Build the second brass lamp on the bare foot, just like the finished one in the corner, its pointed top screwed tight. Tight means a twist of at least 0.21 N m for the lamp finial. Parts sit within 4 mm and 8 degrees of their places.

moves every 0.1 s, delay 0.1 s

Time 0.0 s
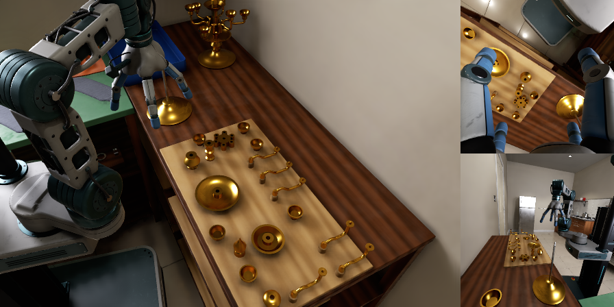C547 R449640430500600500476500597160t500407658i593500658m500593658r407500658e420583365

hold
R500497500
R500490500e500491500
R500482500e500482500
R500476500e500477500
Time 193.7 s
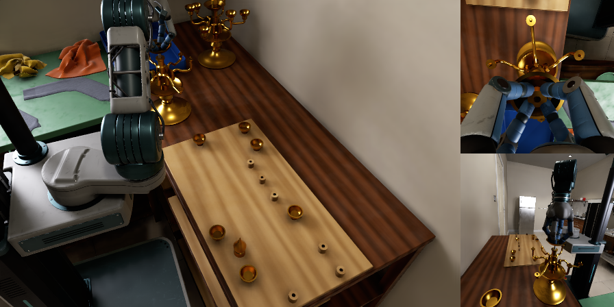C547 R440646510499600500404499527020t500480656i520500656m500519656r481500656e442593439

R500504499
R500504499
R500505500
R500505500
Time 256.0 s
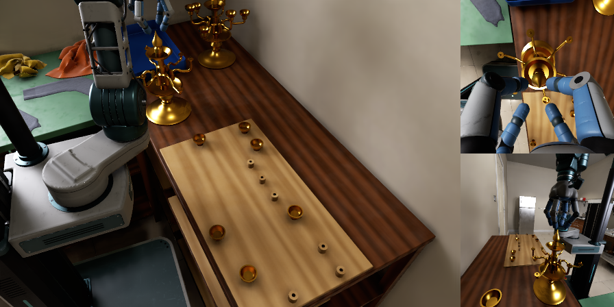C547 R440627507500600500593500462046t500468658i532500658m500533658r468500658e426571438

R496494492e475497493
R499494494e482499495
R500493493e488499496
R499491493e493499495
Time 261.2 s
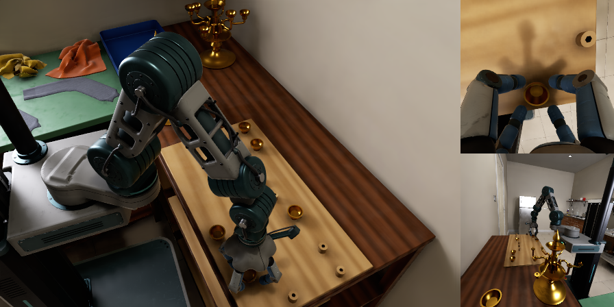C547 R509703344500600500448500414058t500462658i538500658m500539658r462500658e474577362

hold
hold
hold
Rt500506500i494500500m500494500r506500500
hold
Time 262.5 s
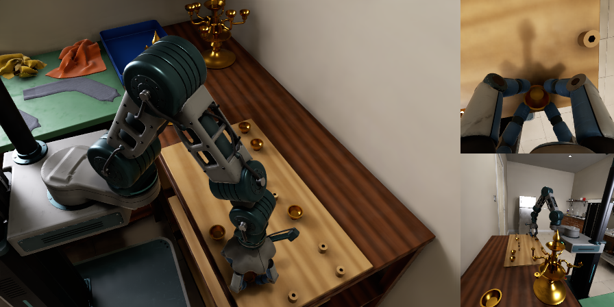C547 R509704344500600500448500414037t500473657i527500657m500528657r471500657e475577361

R500497500t500523489i468500481m500466481r534500481
R500493500
R498489506500498500500
R494488517500494500500
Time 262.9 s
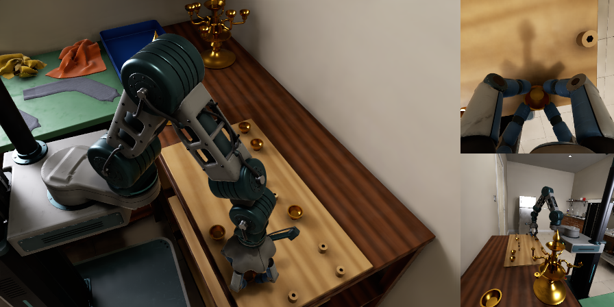C547 R509701345500600500449500414036t500473656i527500657m500528657r472500657e473576363

R490487529500490500500t500523489i466500480m500464479r536500479
R486485539500487500500t500526486i462500476m500460475r540500475
R485485541500485500500t500529484i458500472m500456471r544500471
R486487536500487501500t500530483i457500470m500455469r545500469
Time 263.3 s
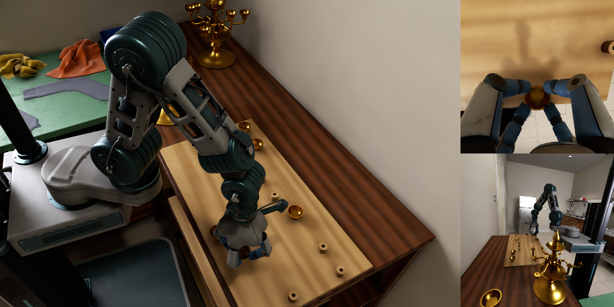C547 R504695359501600500466500406036t500473656i526500657m500528657r472500657e464571374

R488490531501489501500i457500469
R490491530501489500500e485496530
R490490529500489500500e487497542
R490490530500490501500e486498544
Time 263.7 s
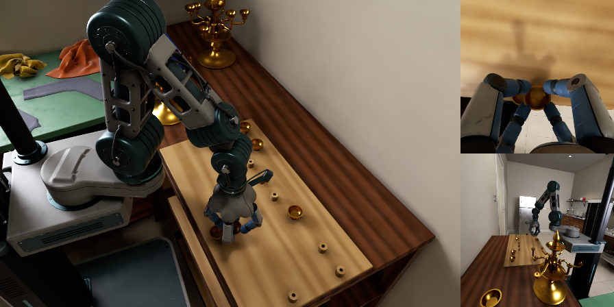C547 R499691372501600500482500402035t500474656i526500657m500528657r472500657e457569387

R490491528500490501500e485499538
R488489532500488500500e479499539
R484486542500485500500e471498543
R482484549499483500500e466498544
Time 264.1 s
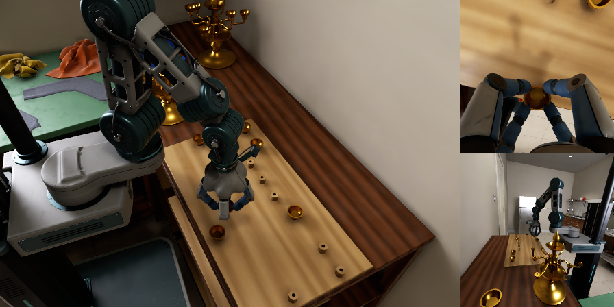C547 R494686387501600501500501400035t500474656i526500657m500528657r472500657e448568404

R482484549499482501500e464499540
R482484549500482501500e464500535
R482484550500482501500e464500531
R482484550500482500500e465500527
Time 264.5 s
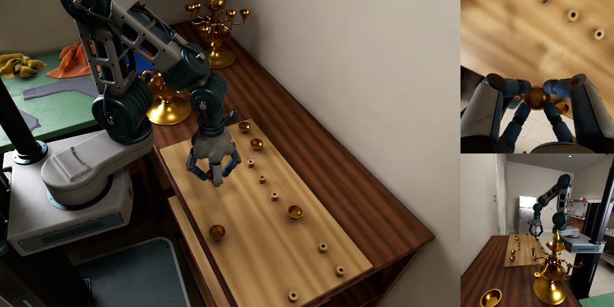C547 R486680408500600500526500404035t500474656i526500657m500528657r472500657e432568420

R482484550500482500500e466500523
R482484550500482500500e469500519
R482484550500482501500e471500515
R482484550500482501500
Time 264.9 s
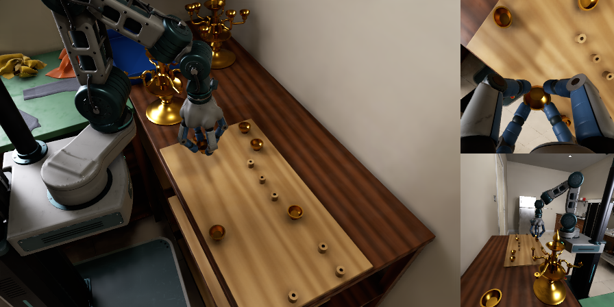C547 R477672432500600499554499416035t500474656i526500657m500528657r472500657e418567428

R482484549500482500500
R482484549501482500500
R481484550501482501500
R482484550500482501500
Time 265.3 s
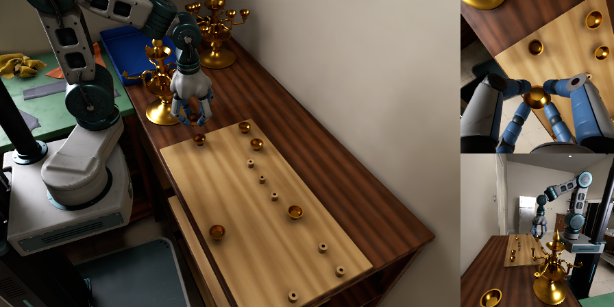C547 R470666451500600500572499430035t500474656i526500657m500528657r472500657e410568430

R482484550500481500500
R482485549501482500500m499455468
R483485547501483500500
R486487541501485500500
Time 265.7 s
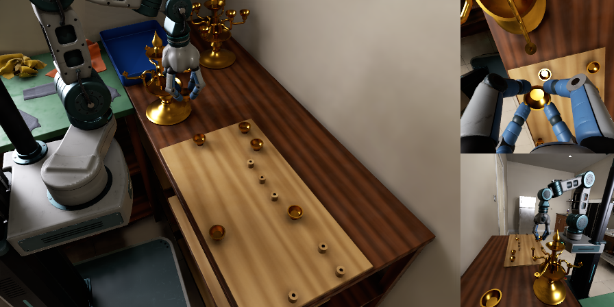C547 R462658474501600499589499454035t500474656i526500657m500528657r472500657e408568432

R488490534501489501500
R491494525501493501500
R494497516
R497498508
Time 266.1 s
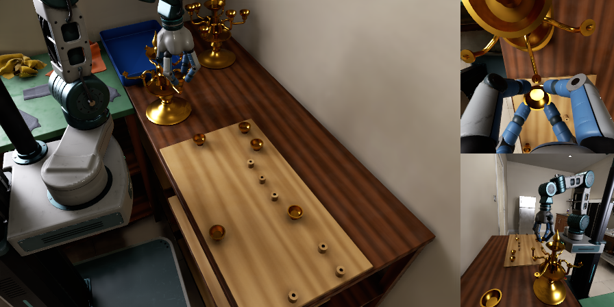C547 R459656483500600500593500462035t500474656i526500657m500528657r472500657e410568436

hold
R500500500
hold
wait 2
R500502500
